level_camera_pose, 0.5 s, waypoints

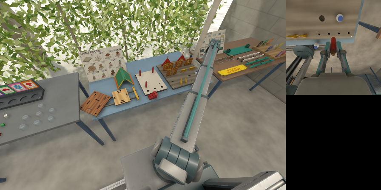R 582 683 879, 0 100 0, 94 0 35, 16. Base. Camera 832, 0 79 61, 100 0 0
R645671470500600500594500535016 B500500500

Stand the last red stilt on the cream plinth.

R591671459500600500594500535000
